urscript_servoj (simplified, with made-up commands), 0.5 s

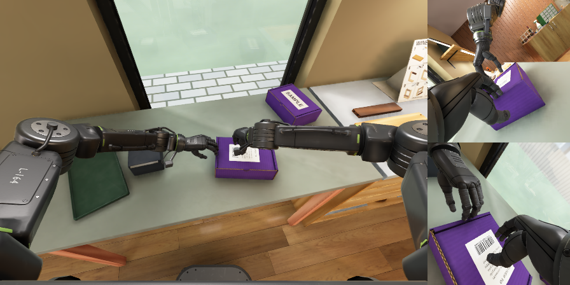R joints 77 40 -105 105 35 -51 69, 531 -94 971, 2 0 -100, 94 34 2, 35, tips 12 16 105, 18 63 106, 3 63 106, -11 64 102, -23 65 92. L joints 75 27 -122 70 21 35 49, 523 15 935, 6 -51 -86, -11 85 -51, 33, tips 12 -17 104, 18 -62 105, 3 -63 105, -10 -61 102, -23 -63 92. Torso joints 856. Base. Head 0 52. Camera 127 0 1519, 61 0 -79, 0 -100 0
right: servoj([1.3367, 0.6897, -1.8244, 1.8264, 0.6152, -0.8858, 1.2037])
right: rq_move(145)
right: set_thumb([0.012, 0.016, 0.105])
right: set_index([0.018, 0.063, 0.106])
right: set_middle([0.003, 0.063, 0.106])
right: set_ring([-0.011, 0.064, 0.102])
right: set_little([-0.023, 0.065, 0.092])
left: servoj([1.3128, 0.4760, -2.1362, 1.2255, 0.3678, 0.6183, 0.8601])
left: rq_move(150)
left: set_thumb([0.012, -0.017, 0.104])
left: set_index([0.018, -0.062, 0.105])
left: set_middle([0.003, -0.063, 0.105])
left: set_ring([-0.010, -0.061, 0.102])
left: set_little([-0.023, -0.063, 0.092])
set_torso([0.856])
set_base([0.000, 0.000, 0.0000])
set_head([0.0007, 0.9080])

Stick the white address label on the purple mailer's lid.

right: servoj([1.2775, 0.6266, -1.8291, 1.7484, 0.5676, -0.8439, 1.2029])
right: set_ring([-0.011, 0.063, 0.102])
left: servoj([1.3091, 0.4633, -2.1447, 1.2089, 0.3652, 0.6159, 0.8676])
left: rq_move(199)
left: set_index([0.018, -0.059, 0.106])
left: set_middle([0.003, -0.056, 0.105])
set_base([0.000, 0.000, 0.0003])
